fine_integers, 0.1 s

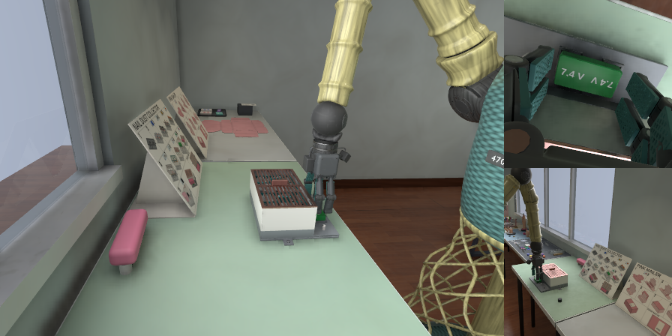R 525 -167 60, 1 1 -100, 0 100 1, 76. Base. Camera 797 507 426, -12 -92 -36, -99 11 4
52488,-16726,5975,-72,31354,86,7633,0,0,0

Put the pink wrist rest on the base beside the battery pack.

52506,-16845,6553,-68,31356,81,6834,-1,5,-1
